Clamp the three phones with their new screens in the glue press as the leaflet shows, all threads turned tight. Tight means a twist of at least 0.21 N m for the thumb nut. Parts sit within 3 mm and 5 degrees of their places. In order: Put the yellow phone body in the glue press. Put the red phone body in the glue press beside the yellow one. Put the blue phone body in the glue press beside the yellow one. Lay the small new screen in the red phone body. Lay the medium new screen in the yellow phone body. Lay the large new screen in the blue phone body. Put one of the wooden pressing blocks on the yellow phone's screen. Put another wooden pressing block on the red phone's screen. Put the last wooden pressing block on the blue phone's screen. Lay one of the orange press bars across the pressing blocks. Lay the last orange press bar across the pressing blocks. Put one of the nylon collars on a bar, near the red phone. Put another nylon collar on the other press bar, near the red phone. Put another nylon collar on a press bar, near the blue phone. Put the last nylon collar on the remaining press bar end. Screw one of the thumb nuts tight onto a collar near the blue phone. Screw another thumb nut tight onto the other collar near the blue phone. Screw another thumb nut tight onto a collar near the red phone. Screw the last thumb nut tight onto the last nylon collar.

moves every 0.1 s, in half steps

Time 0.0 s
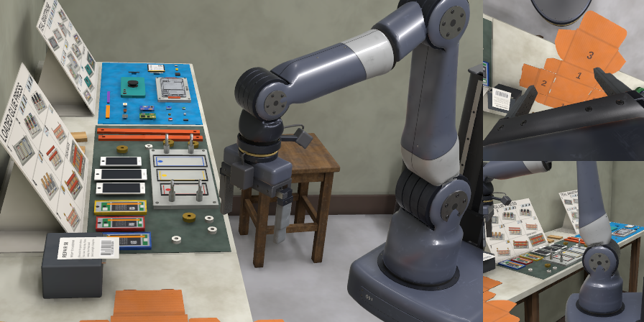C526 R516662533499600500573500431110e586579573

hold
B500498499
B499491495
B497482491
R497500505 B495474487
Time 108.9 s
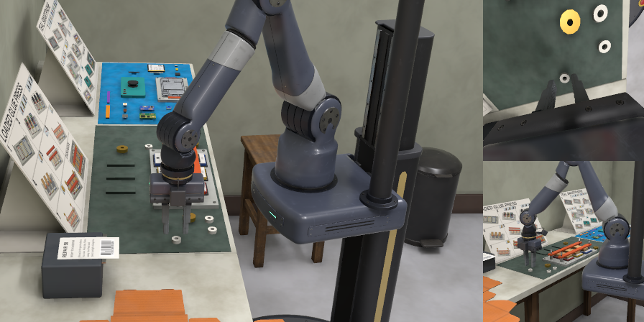C526 R480715611500600500599500514030e518589645

R502500502
R502508500
R504518498
R504522498
R502520500
R500512502
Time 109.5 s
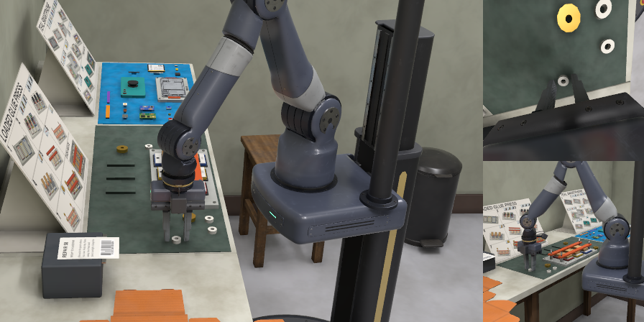C526 R480720611500600500599500514030e516592642

R500504502
hold
R500500502500500500480
hold
hold
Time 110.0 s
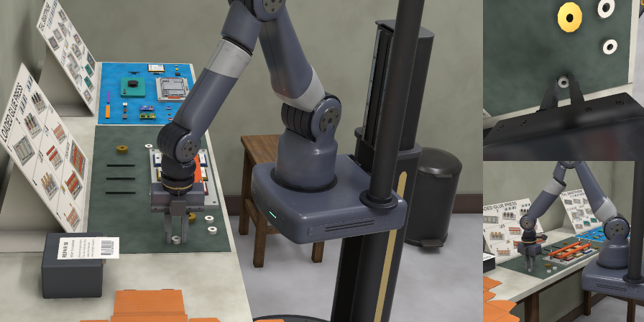C526 R480721611500600500599500514018e515592642

hold
hold
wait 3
R502484502
R502468506
R498462522
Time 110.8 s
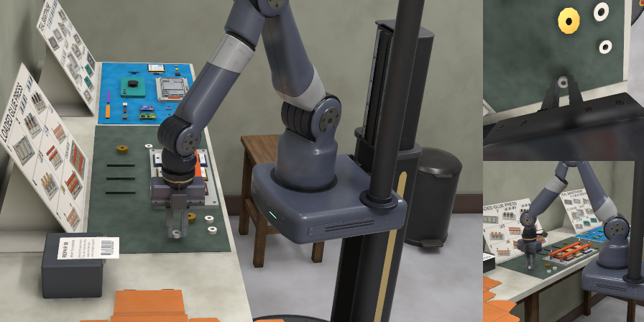C526 R480716612500600500599500514018e517590644

R493462542
R489460565
R487458583
R489458593
R489462593
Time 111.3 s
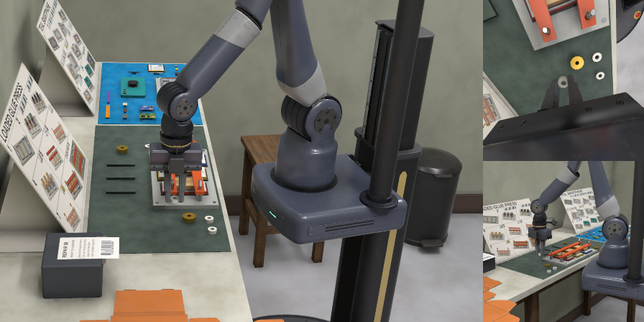C526 R477705632500600499599500513018e524583658

R487466591
R485472587
R491490569
R494504552
R496506528
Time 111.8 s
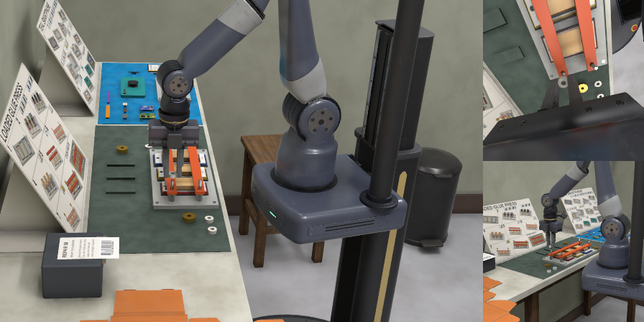C526 R474702651500600500599500513018e528580668

hold
hold
hold
R500506498
R500512498
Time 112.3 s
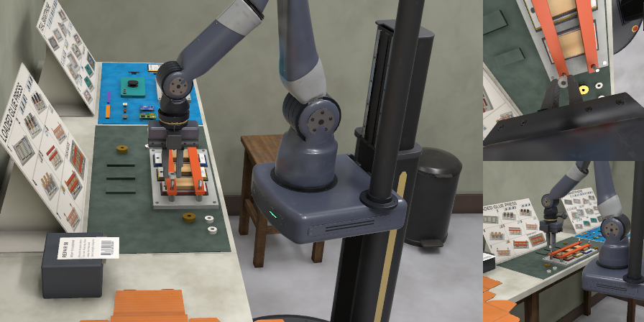C526 R474703651500600500599500514018e527581668

R502512498
R502508500
R500508500
R500508500
hold
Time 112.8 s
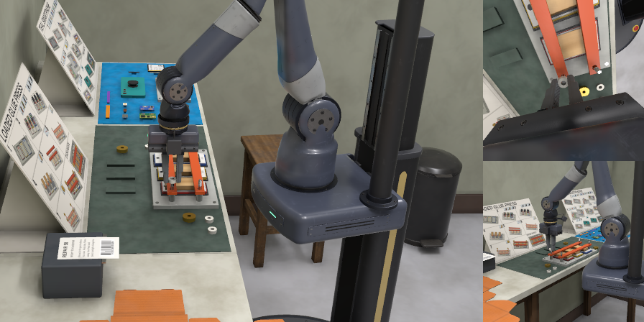C526 R474705650500600500599500514018e525581667

hold
R500500502
hold
R500502502
R500512500
R500522500
R500520500
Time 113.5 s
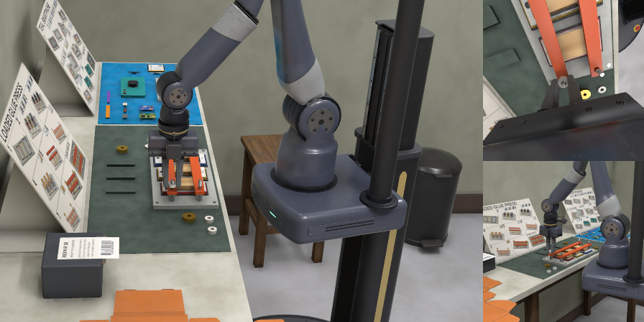C526 R474708650500600500599500514018e523582666

R500514502
R500514502
hold
hold
R500506502
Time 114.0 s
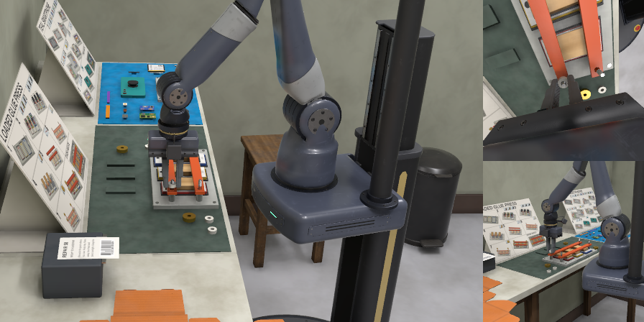C526 R474708651500600500599500514018e522582666

R502498502
hold
R500500502
R500504500
R500508500
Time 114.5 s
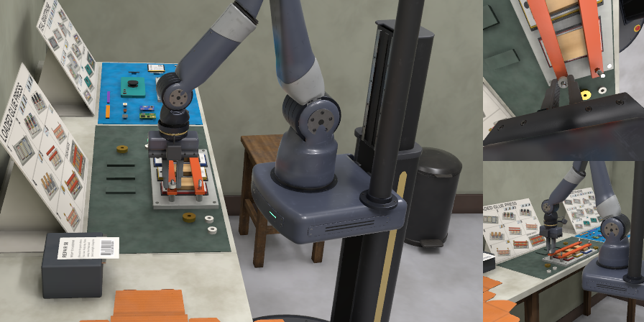C526 R474709651500600500599500514018e522583666

R500508502
R500506502
hold
hold
hold
R500500500500500500510
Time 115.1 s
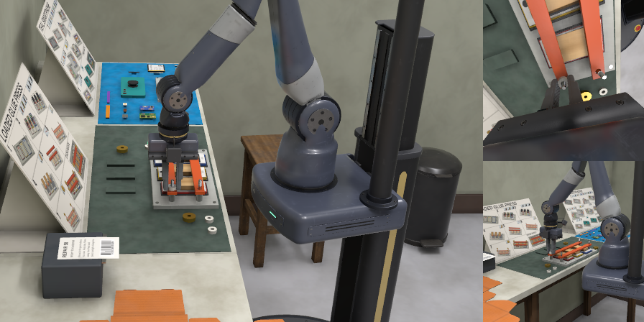C526 R474710651500600500599500514018e521583666

hold
hold
R502498502
R502490502
R500478502
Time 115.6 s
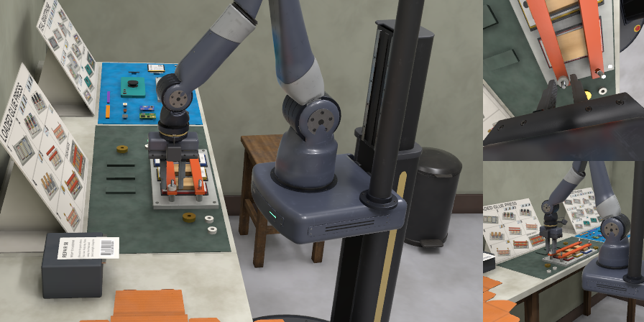C526 R474709651500600500599500514028e521583666

R504466496
R513460487
R526468470500500500504
R544490451
R557512438
